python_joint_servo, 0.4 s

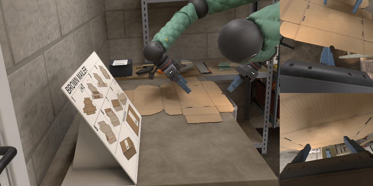R joints 76 30 -98 90 -69 95 -121, 674 -80 49, -64 0 -77, 0 -100 0, 110. L joints 74 16 -118 132 21 -102 123, 485 -60 33, 66 0 -75, 1 -100 0, 0. Torso joints 751. Base. Camera 837 1195 463, 3 -95 -32, -100 -1 -6
right.servo_j([1.318, 0.531, -1.706, 1.567, -1.201, 1.665, -2.116])
right.gripper.move(0.110)
left.servo_j([1.289, 0.288, -2.055, 2.298, 0.371, -1.773, 2.151])
left.gripper.move(0.000)
torso.move(0.751)
base.move(0.000, 0.000, 0.000)

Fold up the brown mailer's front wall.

right.servo_j([1.317, 0.530, -1.706, 1.564, -1.200, 1.666, -2.118])
left.servo_j([1.273, 0.282, -2.071, 2.280, 0.346, -1.771, 2.154])
